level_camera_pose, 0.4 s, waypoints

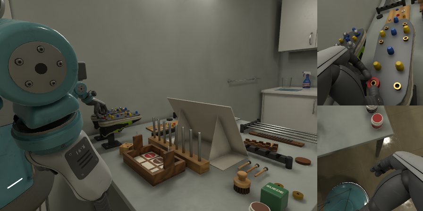R -151 181 263, -58 65 48, 71 70 -8, 96, tips 15 -12 123, 21 106 124, 4 106 125. L -329 251 1010, 24 97 -9, -29 -2 -96, 8, tips 18 -30 107, 18 -62 109, 6 -45 62. Base. Camera 416, -1 18 98, 100 4 0
R462545316442565548571570492096t500500500i500500500m500500500 L418563502524597491471498404008t500500500i500500500m500500500 B500500500

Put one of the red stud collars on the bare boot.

L418563502524597491471498404017t499507500i499492500m500501504
